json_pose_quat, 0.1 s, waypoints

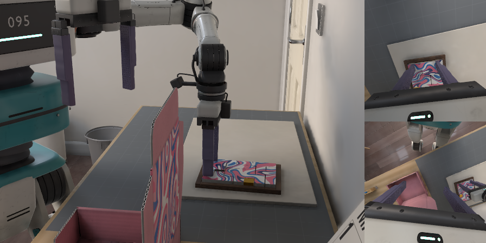R 372 12 282, 0 0 -100, 0 100 0, 128. L 394 319 39, 0 0 -100, -48 88 0, 70. Base. Camera 1004 -509 491, -61 72 -32, 77 64 0
{"right": {"position": [0.372, 0.012, 0.282], "rotation": [0.000, 0.000, -1.000, 0.000], "gripper": 0.128}, "left": {"position": [0.394, 0.319, 0.039], "rotation": [0.000, 0.248, -0.969, 0.000], "gripper": 0.070}, "base": [0.000, 0.000, 0.000]}

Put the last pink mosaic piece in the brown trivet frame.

{"left": {"rotation": [0.000, 0.256, -0.967, 0.002], "gripper": 0.076}}
